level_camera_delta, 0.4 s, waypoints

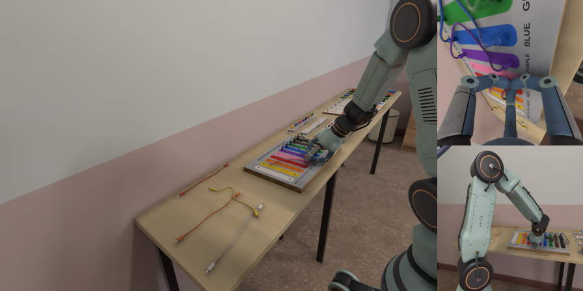R 321 457 780, -50 82 27, 6 34 -94, 4, tips 0 -10 132, 6 4 132, -10 7 133. Base. Camera 495, -4 42 91, 100 9 0

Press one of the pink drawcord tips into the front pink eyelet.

R500503499497501494496t500509494i498498499m511491490 B500500500
